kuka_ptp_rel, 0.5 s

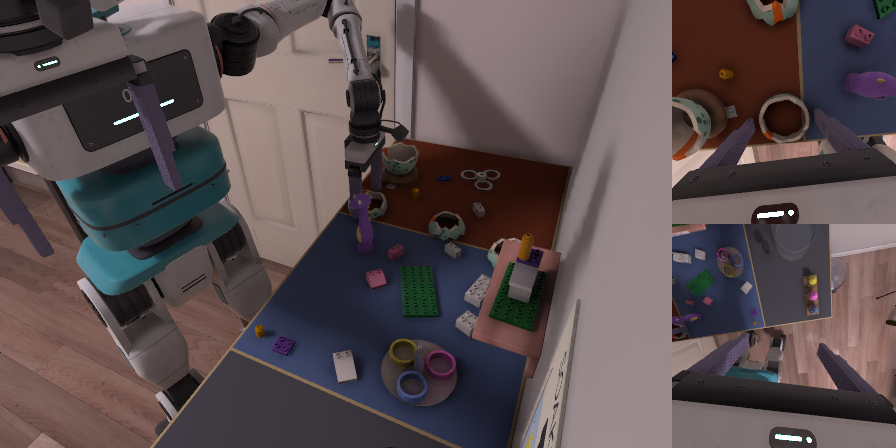R joints 141 33 -108 95 133 -99 58, 391 -153 1212, 0 0 -100, 0 -100 0, 128. L joints 60 102 -92 135 71 -64 57, 233 403 830, 0 0 -100, 34 -94 0, 111. Torso joints 381. Base. Camera 829 -240 1472, -58 52 -63, 71 70 -8

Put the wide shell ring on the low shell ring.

L: PTP_REL {A1 -0.64, A2 -0.61, A3 -0.74, A4 -0.57, A5 -1.03, A6 1.00, A7 0.42}
L: GRIP(91.3)
